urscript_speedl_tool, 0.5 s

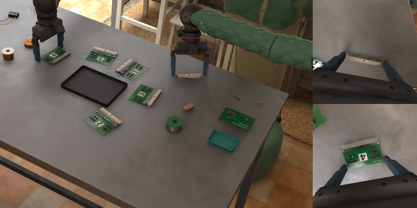R -287 1141 1600, 2 100 -2, -57 0 -82, 110. L 233 1136 1529, 6 93 -38, 99 0 16, 109. Camera 1153, 6 65 76, 100 -10 0

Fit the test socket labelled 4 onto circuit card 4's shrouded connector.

speedl(in_tool([0.000, -0.001, -0.009, 0.00, 0.00, 0.00]), a=5) # right
rq_move(70) # right
speedl(in_tool([-0.004, -0.002, -0.010, -0.01, 0.00, 0.00]), a=5) # left
rq_move(70) # left
